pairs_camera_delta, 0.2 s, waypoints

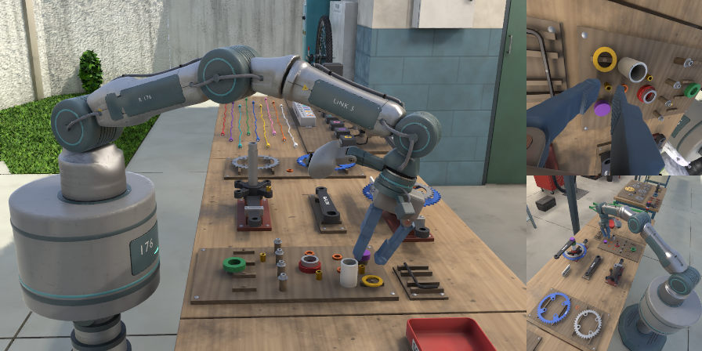R 189 146 1047, -33 88 35, -94 -35 2, 24. Base. Camera 513, 0 -95 -32

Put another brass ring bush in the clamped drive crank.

position x=+0 y=+5 z=+2 rotation rx=-0.3 ry=-0.4 rz=-0.4 | base forward=+0 left=+0 turn_left=+0.0
